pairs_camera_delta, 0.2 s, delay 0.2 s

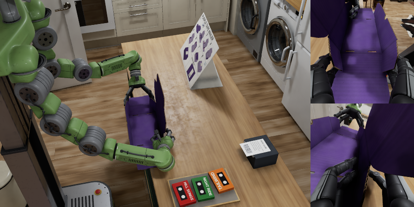R 36 155 1659, 0 -33 94, 91 -40 -13, 16, tips 18 -17 146, 18 16 146, -18 16 147, -18 -16 146. L -84 -2 1847, 15 98 -15, -99 14 -8, 126, tips 19 79 143, 18 -75 144, -18 -69 146, -18 69 147. Base. Camera 2112, -5 -75 -66

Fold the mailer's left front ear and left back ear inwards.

R: position x=-1 y=+4 z=+6 rotation rx=+0.4 ry=-0.1 rz=-0.1 grip=-15 thumb thumb_x=+0 thumb_y=+0 thumb_z=+0 index index_x=+0 index_y=-6 index_z=-2 middle middle_x=+0 middle_y=+0 middle_z=-1 ring ring_x=+0 ring_y=-9 ring_z=+3 | L: position x=+2 y=-1 z=+1 rotation rx=+0.0 ry=-0.1 rz=+0.1 grip=-36 thumb thumb_x=+0 thumb_y=-22 thumb_z=+8 index index_x=+0 index_y=+29 index_z=+8 middle middle_x=+0 middle_y=+26 middle_z=+6 ring ring_x=+0 ring_y=-26 ring_z=+6 | base forward=+0 left=+0 turn_left=+0.0
